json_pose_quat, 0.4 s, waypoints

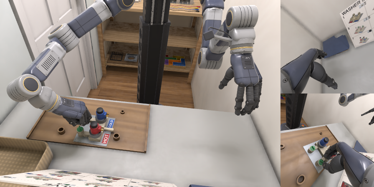R 472 -415 87, 0 1 -100, -15 99 1, 16, tips 15 32 124, 24 62 125, 6 62 126, -10 40 66, -22 39 60. L 582 80 256, 1 -1 -100, -100 2 -1, 96, tips 15 12 123, 21 -106 124, 4 -106 125, -13 -107 122, -28 -104 102. Base. Camera 965 -286 657, -73 15 -67, 17 99 4
{"right": {"position": [0.472, -0.415, 0.087], "rotation": [0.003, -0.077, 0.997, 0.004], "gripper": 0.016, "thumb": [0.015, 0.032, 0.124], "index": [0.024, 0.062, 0.125], "middle": [0.006, 0.062, 0.126], "ring": [-0.010, 0.040, 0.066], "little": [-0.022, 0.039, 0.060]}, "left": {"position": [0.582, 0.080, 0.256], "rotation": [0.000, -0.699, 0.715, -0.010], "gripper": 0.096, "thumb": [0.015, 0.012, 0.123], "index": [0.021, -0.106, 0.124], "middle": [0.004, -0.106, 0.125], "ring": [-0.013, -0.107, 0.122], "little": [-0.028, -0.104, 0.102]}, "base": [0.000, 0.000, 0.000]}

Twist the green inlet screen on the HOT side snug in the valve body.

{"right": {"position": [0.473, -0.415, 0.066], "rotation": [0.005, -0.084, 0.996, 0.001], "gripper": 0.000, "thumb": [0.015, 0.040, 0.125], "index": [0.024, 0.053, 0.126], "middle": [0.006, 0.052, 0.126], "little": [-0.021, 0.039, 0.059]}, "left": {"position": [0.582, 0.080, 0.257]}}
